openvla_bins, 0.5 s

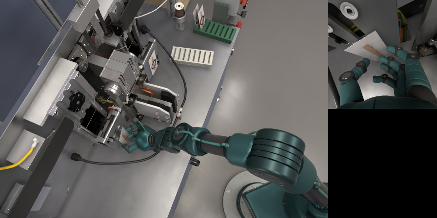R -137 125 1017, -68 7 73, 52 -66 54, 24, tips 0 -42 144, 35 18 147, 12 -1 140, -12 1 141, -35 -17 119. Camera 1035, -10 -34 -94

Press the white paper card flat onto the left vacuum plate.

125 128 128 130 132 145 46 128 128 128 128 128 128 128 128 128 128 128 128 128 128 128
